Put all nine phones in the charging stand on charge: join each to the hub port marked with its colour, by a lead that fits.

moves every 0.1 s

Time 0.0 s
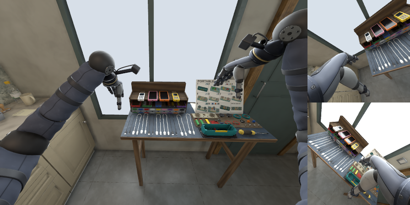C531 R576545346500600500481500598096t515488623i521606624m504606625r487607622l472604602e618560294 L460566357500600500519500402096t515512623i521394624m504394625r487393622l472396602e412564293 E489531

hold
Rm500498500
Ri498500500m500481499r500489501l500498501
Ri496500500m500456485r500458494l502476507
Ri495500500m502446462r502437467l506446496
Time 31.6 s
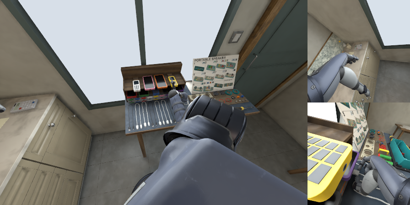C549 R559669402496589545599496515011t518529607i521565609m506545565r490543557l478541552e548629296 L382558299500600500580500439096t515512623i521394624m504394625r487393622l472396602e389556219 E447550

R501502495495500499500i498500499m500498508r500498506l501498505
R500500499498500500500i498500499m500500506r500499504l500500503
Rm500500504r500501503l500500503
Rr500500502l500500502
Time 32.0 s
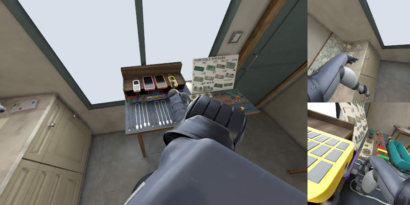C549 R559669401497591541599496516010t518529606i518565608m506544573r490542563l478540557e548629297 L382558299500600500580500439096t515512623i521394624m504394625r487393622l472396602e389556219 E447550

Rt500504500i500496500r500499503l501499503
Rt500505500i500495500
Ri500495500
R500500500i501495500
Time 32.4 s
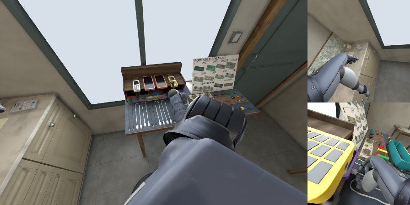C549 R559669401497591541599496516003t518534607i518561608m506543574r490541566l479539560e548629297 L382558299500600500580500439096t515512623i521394624m504394625r487393622l472396602e389556219 E447550

Ri501495500
Rt500502500i501495500
Rt499503500i500495500
R500499501t500503500i500495500
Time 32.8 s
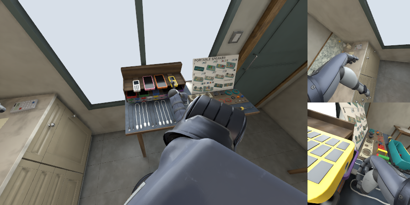C549 R559669401497591541599496516000t518535607i519555608m506543574r490541566l479539560e548629297 L382558299500600500580500439096t515512623i521394624m504394625r487393622l472396602e389556219 E447550

R499498502t500503500
R498498504t501503497i501495497
R498499506t502514491i503486490m500500498r500500498l500500498
R498499507t504522485i505479484m500500497r500500497
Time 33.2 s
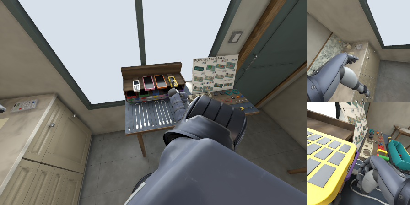C549 R559669402497591541599496515000t517538605i519552607m506543573r490541565l479539559e548628298 L382558299500600500580500439096t515512623i521394624m504394625r487393622l472396602e389556220 E447550

R497499508t504523485i505478483m500500497l501500497
R497500508m500500497r500500497
R497499508m500500497r500500497l501501497
Rm500500497r500500497
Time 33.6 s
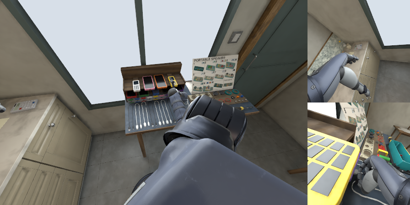C549 R559669403497591541599496515000t517541604i519552607m507543570r490541562l479539556e547628299 L382558299500600500580500439096t515512623i521394624m504394625r487393622l472396602e388556220 E447550

Rm500500497r500500497l500500498
Rm500500497l500500498
R496498506t505520486m500500497r500501497l500500498
Rm500500497l500501498
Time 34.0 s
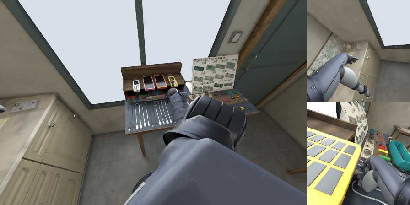C549 R559669403497591541599496515000t516542604i520550606m507544566r490540559l479540553e547628300 L382558299500600500580500439096t515512623i521394624m504394625r487393622l472396602e389556220 E447550

Ri505479484m500501498
Rt505521485i505479483r499501499l500501499
Rm500501499l500501499
Ri505479482r499501499
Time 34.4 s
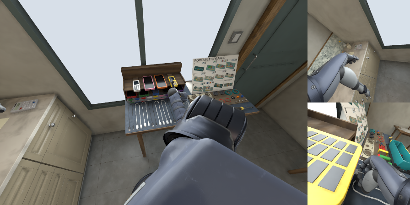C549 R558670403497591541599496515000t516542605i519550607m507545563r490542556l478541551e547628300 L382558299500600500580500439096t515512623i521394624m504394625r487393622l472396602e389556220 E447550

Rr500501499
hold
Rt506522483
Ri506478481
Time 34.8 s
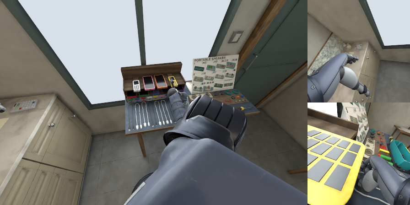C549 R558670403497591541599496515000t516542605i520550607m507545562r490543556l478541551e547628299 L382558299500600500580500439096t515512623i521394624m504394625r487393622l472396602e389556219 E447550

R499496502t505518487i505483485m500500502r500500501l500500501
R500496500t503506495i501496494m500500504r500499504l500500503
R500497498t502493500i499510499m500500507r500498508l501498507
R501497497t501489502i498513501m500499506r500499505l500498504
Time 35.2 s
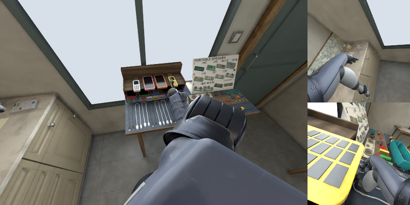C550 R558670403497591541599496516000t516542605i519551607m507545565r490542559l478541553e547628299 L382558299500600500580500439096t515512623i521394624m504394625r487393622l472396602e389556219 E447550

R501495496t501489503i498511501m499499506l500499502
R501494495t501493501i499507500m499500505r500500502l500500502
R501495493i500502500
R501495492t500500499m500500502r500500502
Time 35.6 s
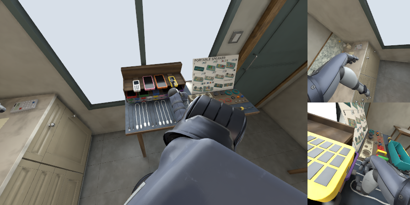C549 R559668401497591541599496516009t517530607i518564608m506544572r490541564l478539558e548629297 L382558299500600500580500439096t515512623i521394624m504394625r487393622l472396602e389556219 E447550

R502494487500498500500t500501500i500499500r500500502l501500501
R503492482500495500500
R503491480500486500500m500500501r500499501
R503492481500476500500l500500501e538494467
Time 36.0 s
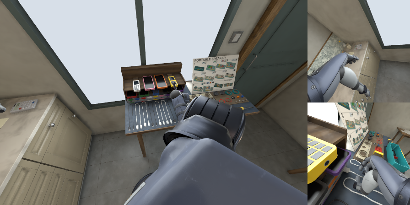C550 R559664395494591541597496522008t517531606i518564608m506544574r490541566l479539559e554629288 L382558299500600500580500439096t515512623i521394624m504394625r487393622l472396602e389556219 E447550

R503494481500469500500e550486465
R503495481500464501500e556478467
R502496482500463501500e560468473
R501497483501462501500e562458482
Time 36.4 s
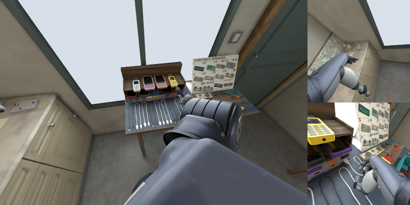C549 R560662386476591533576496565008t517531607i518564608m506544574r490540566l479539560e577620274 L382558299500600500580500439096t515512623i521394624m504394625r487393622l472396602e389556219 E447550

R500498482500462501500e562447492
R500498482500463501500e561436506
R499498486500469501500e547441514
R500499490500478501500e529457516
